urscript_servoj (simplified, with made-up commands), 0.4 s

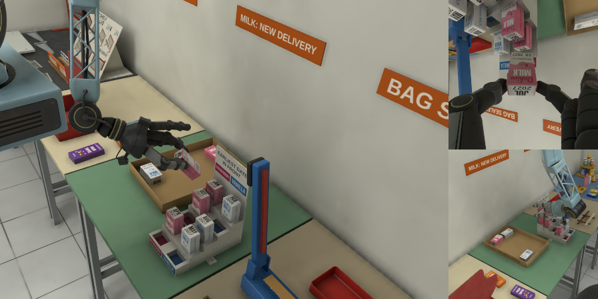R joints -42 76 -7 132 62 -68 -55, 527 22 266, 72 -54 -43, 62 79 5, 43, tips 0 -37 176, 30 108 170, 0 29 178, -30 104 172. Torso joints 893. Camera -39 -698 925, 59 57 -57, 73 -67 8
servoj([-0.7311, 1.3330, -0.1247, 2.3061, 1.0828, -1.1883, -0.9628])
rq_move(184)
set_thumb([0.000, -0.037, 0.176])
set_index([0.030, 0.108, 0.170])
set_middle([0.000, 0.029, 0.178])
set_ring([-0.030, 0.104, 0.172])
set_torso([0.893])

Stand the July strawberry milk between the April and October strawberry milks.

servoj([-0.7736, 1.4121, -0.1551, 2.3273, 1.0560, -1.3072, -0.8835])
rq_move(208)
set_thumb([0.000, -0.034, 0.174])
set_index([0.030, 0.112, 0.167])
set_middle([0.000, 0.023, 0.176])
